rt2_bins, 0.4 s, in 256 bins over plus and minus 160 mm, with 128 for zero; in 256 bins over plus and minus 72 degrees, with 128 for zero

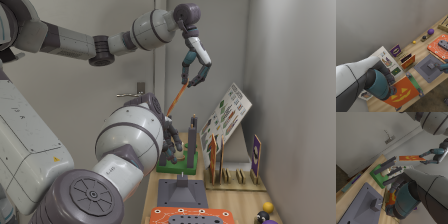R 541 38 983, 47 6 -88, 24 95 20, 40, tips 21 28 153, 30 88 155, 5 88 155. L 643 290 1169, -39 12 -91, -87 28 41, 0, tips 22 -47 153, 30 -67 154, 6 -66 155. Base. Camera 335 -972 1414, 17 95 -27, 98 -17 2

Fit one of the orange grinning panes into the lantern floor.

0 128 128 128 128 128 128 170 128 128 128 128 128 128 128 128 128 128 129 117 129 130 127 255 128 128 128 128 128 128 128 128 128 128 128 128
